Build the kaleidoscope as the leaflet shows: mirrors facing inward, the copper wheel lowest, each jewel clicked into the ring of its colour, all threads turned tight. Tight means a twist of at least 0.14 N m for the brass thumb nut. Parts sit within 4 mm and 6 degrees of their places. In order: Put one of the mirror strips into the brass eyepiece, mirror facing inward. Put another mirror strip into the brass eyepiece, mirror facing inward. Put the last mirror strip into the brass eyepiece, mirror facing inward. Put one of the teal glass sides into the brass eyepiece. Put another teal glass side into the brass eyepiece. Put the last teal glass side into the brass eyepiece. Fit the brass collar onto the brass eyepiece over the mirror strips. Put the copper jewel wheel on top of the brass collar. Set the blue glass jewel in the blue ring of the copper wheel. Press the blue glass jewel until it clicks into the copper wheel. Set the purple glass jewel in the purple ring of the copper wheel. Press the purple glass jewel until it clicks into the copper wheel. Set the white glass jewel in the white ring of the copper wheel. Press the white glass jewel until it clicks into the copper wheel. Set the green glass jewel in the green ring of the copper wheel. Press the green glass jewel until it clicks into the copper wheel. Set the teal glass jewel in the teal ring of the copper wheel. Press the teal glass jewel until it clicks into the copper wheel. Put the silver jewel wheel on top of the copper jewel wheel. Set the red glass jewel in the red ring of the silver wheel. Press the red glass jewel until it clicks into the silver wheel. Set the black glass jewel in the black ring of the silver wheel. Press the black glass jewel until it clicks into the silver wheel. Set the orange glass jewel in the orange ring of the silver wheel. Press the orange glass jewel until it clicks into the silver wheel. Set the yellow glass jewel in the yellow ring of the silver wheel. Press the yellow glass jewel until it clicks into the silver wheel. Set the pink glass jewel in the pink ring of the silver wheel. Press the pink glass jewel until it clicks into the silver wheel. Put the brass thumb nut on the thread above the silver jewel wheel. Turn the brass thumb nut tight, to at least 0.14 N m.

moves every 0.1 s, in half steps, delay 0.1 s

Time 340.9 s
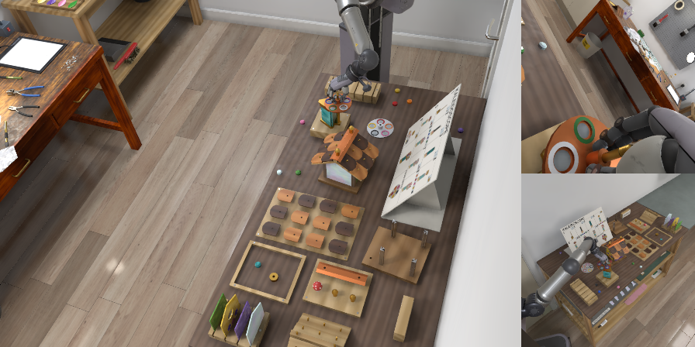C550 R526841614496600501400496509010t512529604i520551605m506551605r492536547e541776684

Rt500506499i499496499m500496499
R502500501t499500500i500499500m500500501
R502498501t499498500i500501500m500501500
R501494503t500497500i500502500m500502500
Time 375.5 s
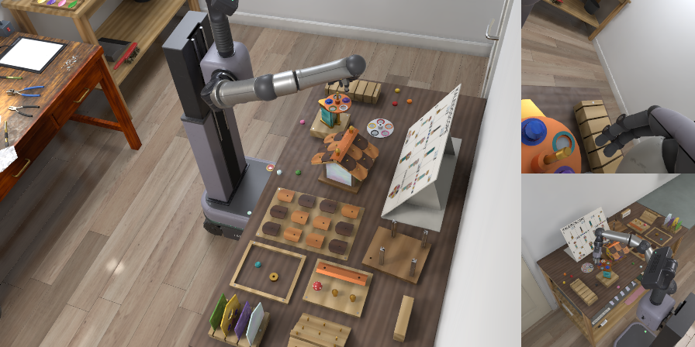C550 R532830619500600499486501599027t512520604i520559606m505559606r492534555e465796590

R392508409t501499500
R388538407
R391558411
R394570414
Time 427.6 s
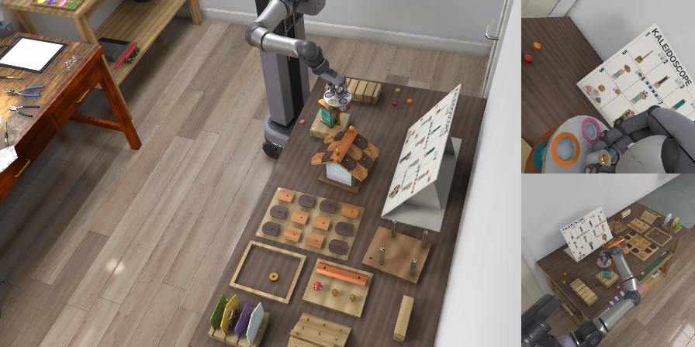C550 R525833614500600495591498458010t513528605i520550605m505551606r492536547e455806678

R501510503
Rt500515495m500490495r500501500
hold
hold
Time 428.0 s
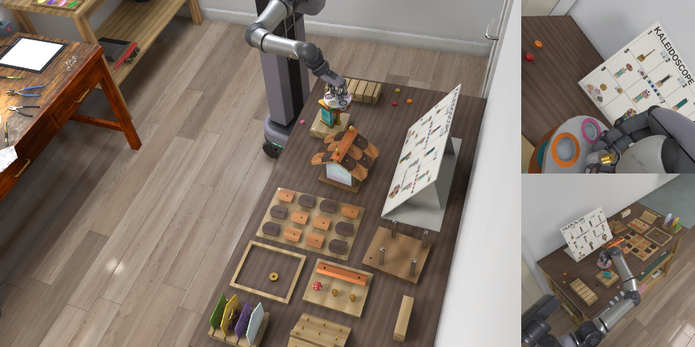C550 R526835614500600495591498458010t513528605i520550605m506551606r492536547e455807678

R501498503t500514495m499491496
R501500503t500507498i500498499m499495498
Rt501500500i500501500m499500500
Rt500499500i500502500m500502500
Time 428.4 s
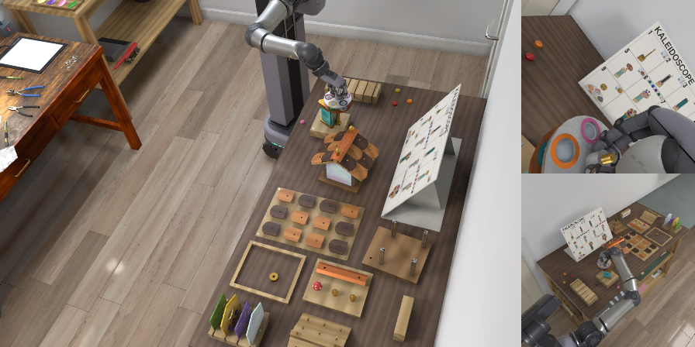C550 R526836614500600495591498458011t513527605i520550605m505551606r492536547e455807678

R499494502t500498500i500503500m501503500
R499482502t500497500i500504500m501504500
R501466503t500492499i500508500m500508499r500499502
R501458503t500493499i500506500m500506499r500498505
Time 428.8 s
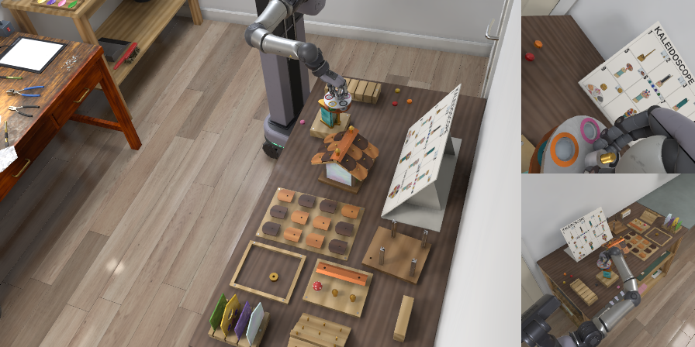C550 R525834614500600495591498458018t513524605i520554605m506555606r492536547e455806678

R501458503r500498505
R499470502t500499500m500501500r500498505
Rr500499504
R501494503
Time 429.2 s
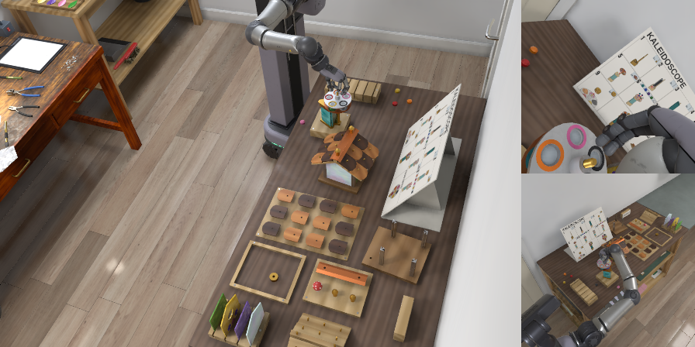C550 R525828614500600495591498458029t513519604i520559605m506560605r492534552e456804678

Rm499499500
Rr500500501
hold
R510494507500504500500
R529484515500512500500
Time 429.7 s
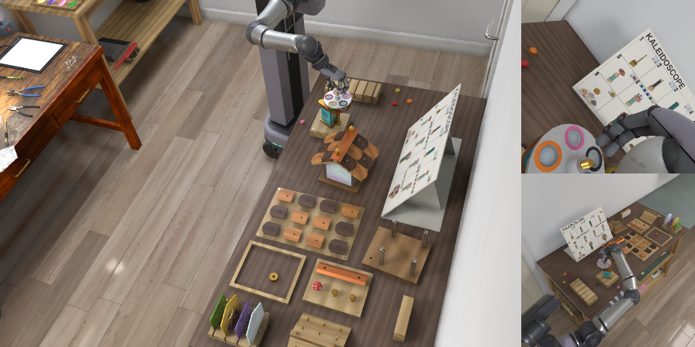C550 R526828614500600495591498458028t513519604i520560605m505559605r492533555e456804678

R550488524502522501500
R569506532502532501500e518486495
R577528538503538499500e520486494
R578540536501540498500e526486492
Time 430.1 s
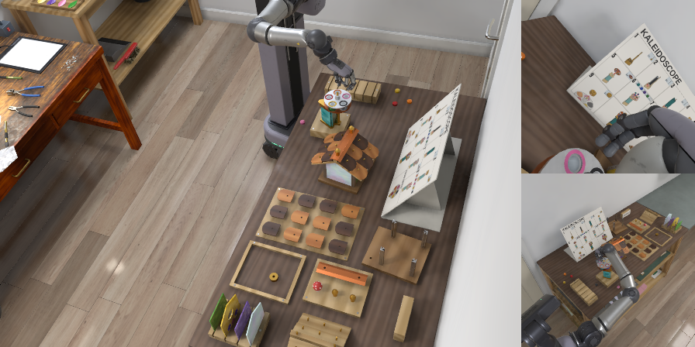C550 R534827618499600496584499446028t513519604i520560605m505559605r492533555e458801677

R572544534501542498500e529476493
R568546534501542498500
R564546533501544498500
R564546533501544498500
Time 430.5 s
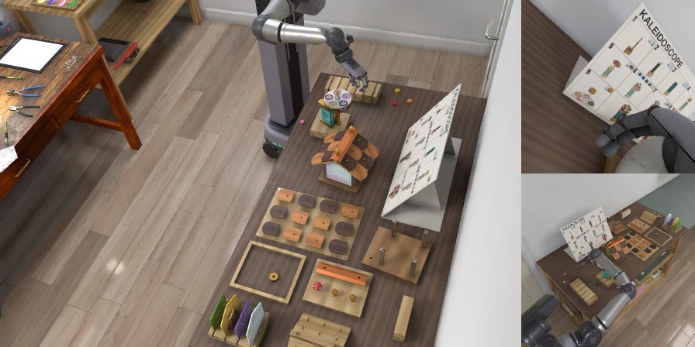C550 R548836624498600497566499425028t513519604i520560605m505559605r492533555e465796676

R565546531501546498500
R567548532501548498500
R570552535501550498500
R573554537502554496500
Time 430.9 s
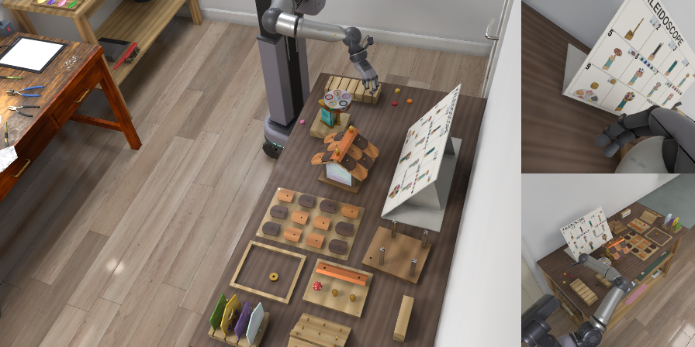C550 R559845629498600498543499410028t513519604i520560605m505559605r492533555e478789675

R582560538502556496500
R591566542502560496500e641498512
R592572545501558498500e645516518
R584574541501552498500e632530523
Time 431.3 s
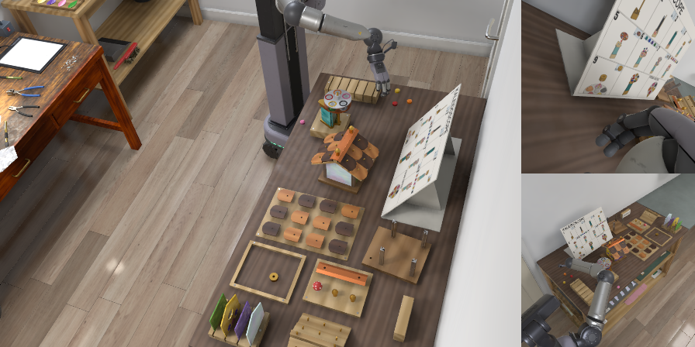C550 R571854635499600500515500401028t513519604i520560605m505559605r492533555e494786675

R567570536499542497500e608538523
R548562525499530497500
R530546517499520497500
R513526510
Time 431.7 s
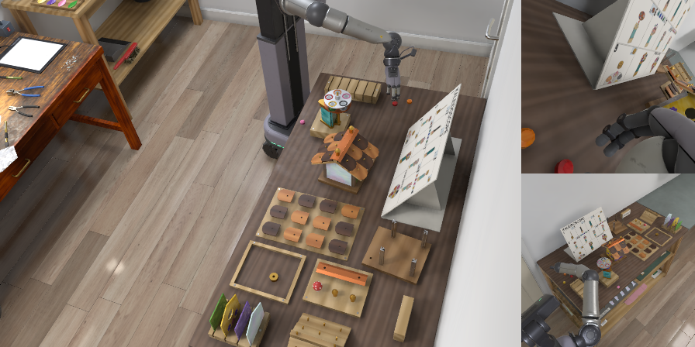C550 R583866640500600500491500400028t513519604i520560605m505559605r492533555e515792679

hold
hold
hold
hold
R499518502
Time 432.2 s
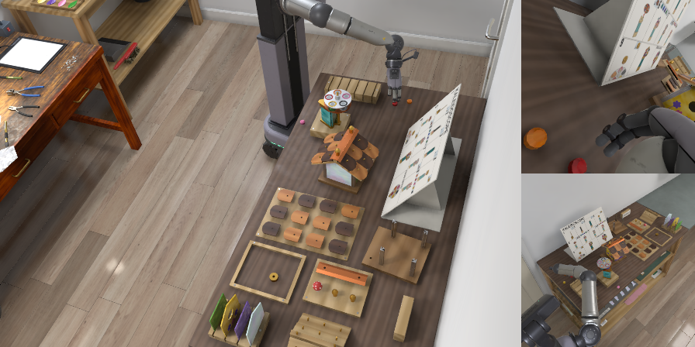C550 R584869641500600500488500401028t513519604i520560605m505559605r492533555e518794680

R499536502
R498546504
R500538504
R500522504
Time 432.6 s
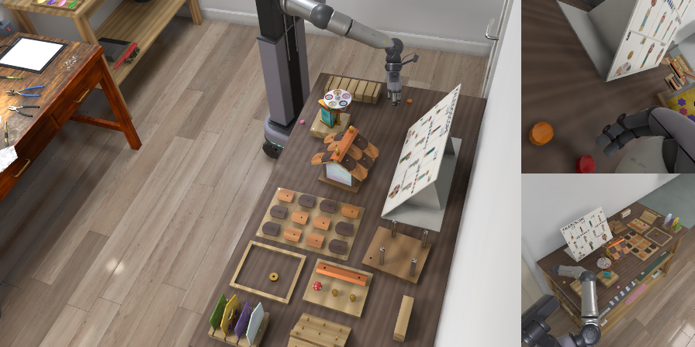C550 R584875641500600500488500401028t513519604i520560605m505559605r492533555e520797680

hold
hold
hold
R499498502t500504500i500497500m500496500
Ri500496500m500495500
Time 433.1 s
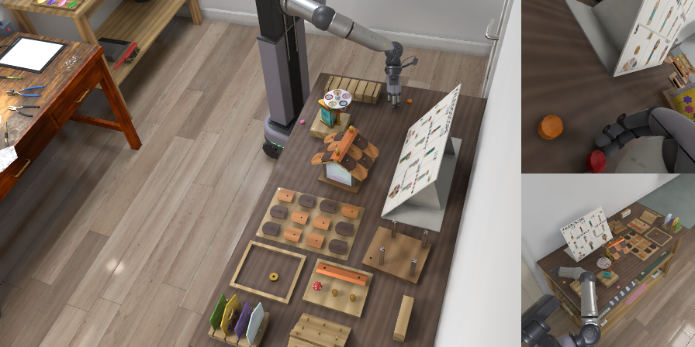C550 R584877641500600500488500401028t513519604i520559605m505559605r492533555e520798680

Rt500504500i500496500m500495500
Rt500504500i500496500m500495500
Ri500496500m500495500
Rt499503500i500496500m500495500
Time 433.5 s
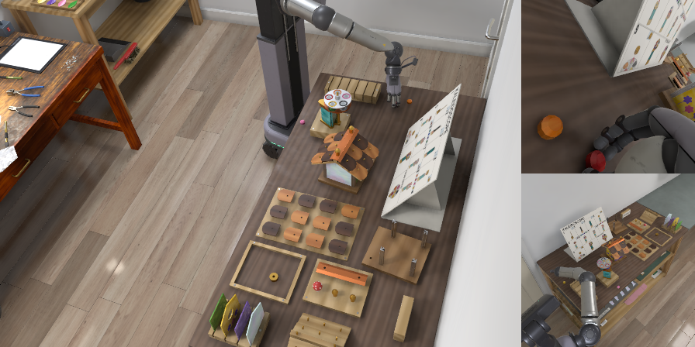C550 R584877641500600500488500401018t513524604i520555605m505554605r492533555e520798680

Rt499499500i500496500m501500500
Ri500496500
Rt500502500i499500500m500498499
Rt501508498i499499499m500495498r500500499
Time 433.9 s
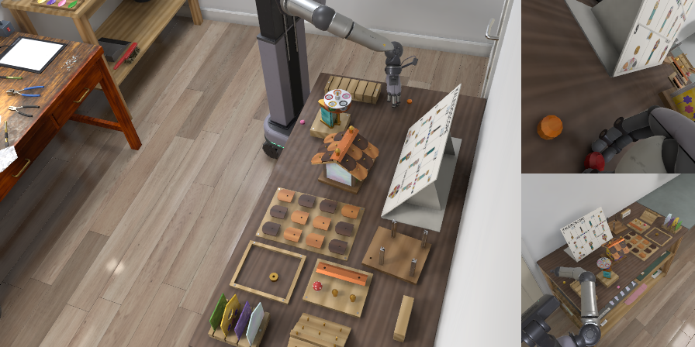C550 R584877641500600500488500401017t512523605i520551605m506553606r492533555e520798680

R499496502t501509498r500500498
R499486502r500500497
R499472502i500498500
R501460503r500500498
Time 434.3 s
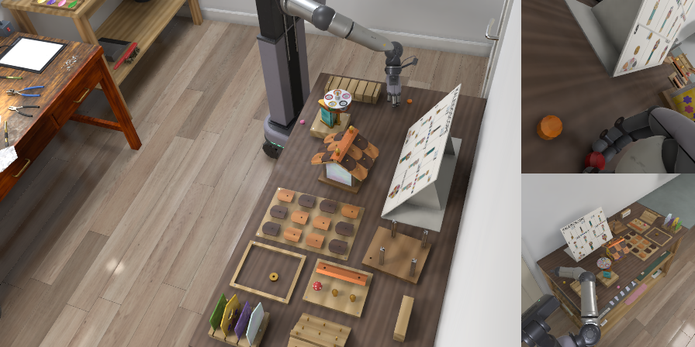C550 R584876641500600500488500401015t513525604i520552605m506552605r492534553e520797680

R501458503i500497499r500500498
R500470504r500500498
Rr500501498
hold
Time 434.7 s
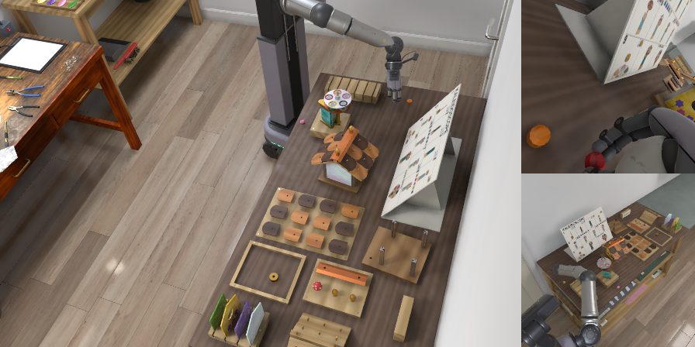C550 R584870641500600500488500401014t513525604i520551605m506552605r492534551e518794680

R499496502r500501498
Rt500508498m499495498
Rr500501499
Rr500501499
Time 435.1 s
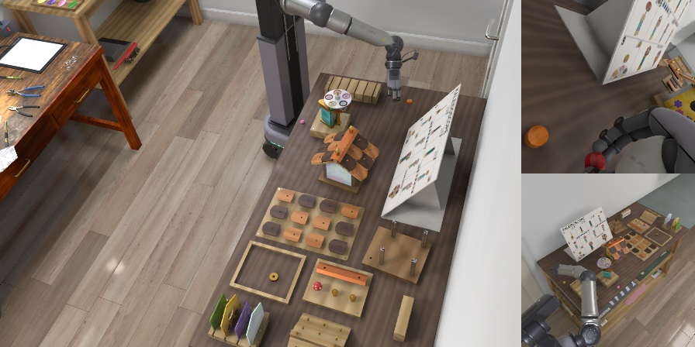C550 R584870641500600500488500401014t513525604i520551605m505552605r492535549e518794680

R501492503
R501466503500506500500e494492499
R499430502500512500500t501509498e490478502
R497392503500520500500r499500499e490462509
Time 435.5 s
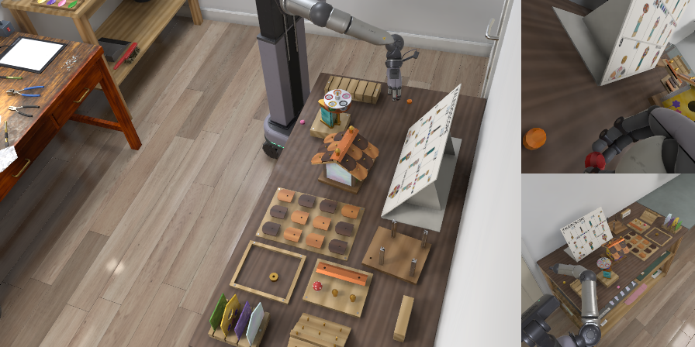C550 R584865641500600500485500401014t513525604i520551605m505552605r492536548e518793680

R488370503500528500500i499497499e490452513
R463366505500534500500
R432378505500538500500
R396408507500540500500
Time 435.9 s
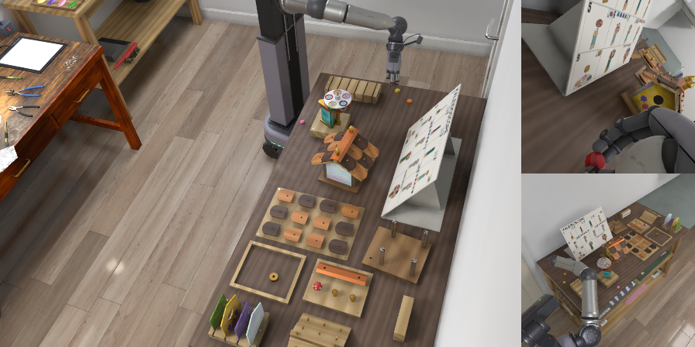C550 R580846641501600500471500404014t513525604i520551605m505552605r491536547e516786682

R370438508502542501500e400464484
R354462504501540503500e384480480
R350474493501536503500
R354478473499526502500
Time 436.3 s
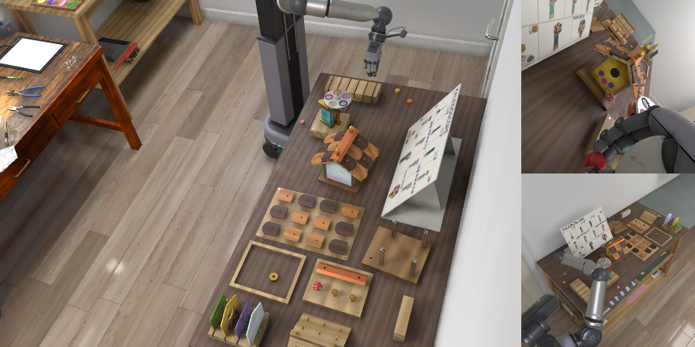C550 R559836641501600500449501414014t513525604i520551605m505552605r491536547e500779680

R361480452500518500500
R371480430t499508497e393532490
R382482415e410540491
R396488413
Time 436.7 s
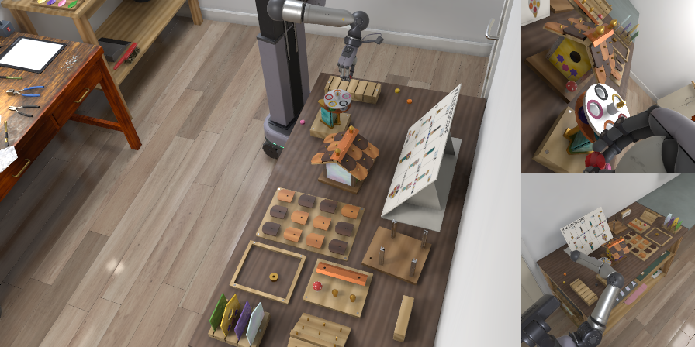C550 R533831631501600500440501420014t512525604i520551605m505552605r491536547e476783678

R411494419
R431508437499500502500
R450520454
R472520475
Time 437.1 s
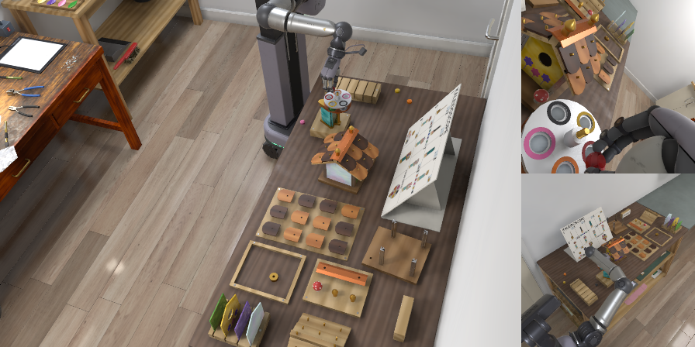C550 R520832618501600501440501420014t512525604i520551605m505552605r491536547e468788677

R487512490
hold
hold
hold
R504500502
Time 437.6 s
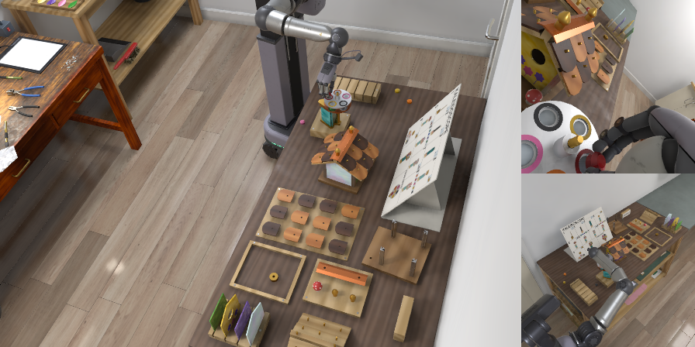C550 R518834617500600500440501420014t512525604i520551605m505552605r491536547e467789677

R504504502499500502500
R504506502
R502506501
hold
